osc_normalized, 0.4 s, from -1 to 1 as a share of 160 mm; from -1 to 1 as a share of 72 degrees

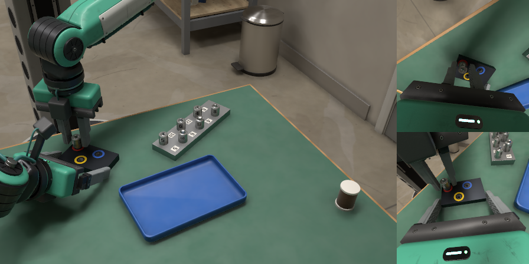R 659 -188 17, -46 73 -51, 85 53 0, 100. L 607 -169 38, 0 1 -100, 73 69 0, 28. Camera 1287 -364 594, -64 46 -62, 57 82 2

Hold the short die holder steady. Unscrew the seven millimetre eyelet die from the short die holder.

[0.000, 0.000, 0.000, 0.000, 0.000, 0.000, -0.63, -0.001, -0.003, 0.000, 0.001, -0.002, -0.055, 0.50]
